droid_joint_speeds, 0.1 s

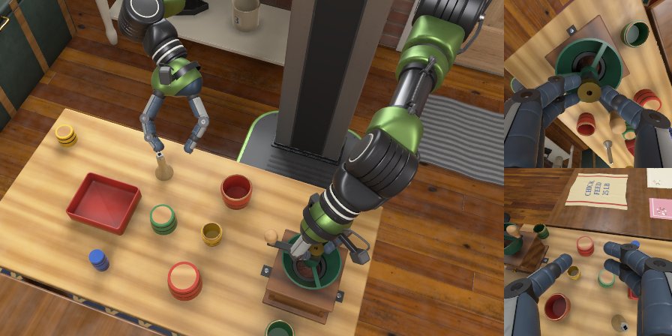R joints 17 -14 105 64 -80 30, 516 -191 269, 79 21 -57, 26 -97 0, 38, tips 0 -28 145, 12 27 147, -12 27 147. L joints -8 13 81 23 -61 144, 597 108 209, 0 0 -100, 77 -64 0, 22, tips 0 23 145, 12 -17 146, -12 -16 146. Torso joints 840. Base. Camera 927 78 990, -49 -14 -86, -32 95 3

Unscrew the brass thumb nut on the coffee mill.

[0.00, 0.00, 0.00, 0.00, 0.00, 0.00, 0.70, 0.000, 0.000, 0.000, 0.000, 0.000, 0.000, 0.000, 0.000, 0.000, 0.15, 0.38, -0.54, 0.66, -1.17, -1.99, 0.81, 0.000, 0.000, 0.000, 0.000, 0.000, 0.000, 0.000, 0.000, 0.000, 0.000, 0.000, 0.000, 0.00]
